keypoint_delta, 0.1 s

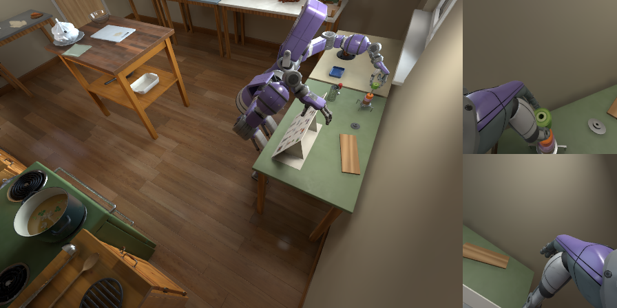R 327 736 718, 15 98 -9, 85 -17 -50, 96, tips 15 -12 123, 21 106 124, 4 106 125, -13 107 122. L 862 951 1183, -24 90 -36, -82 0 57, 21, tips 15 -21 125, 15 -71 125, 7 -44 67, -10 -41 59. Base. Camera 1119, -7 81 58, 100 8 0

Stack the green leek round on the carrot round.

L500508500511500492487500508t500494499i500506499m500500500r500500501 B500500500
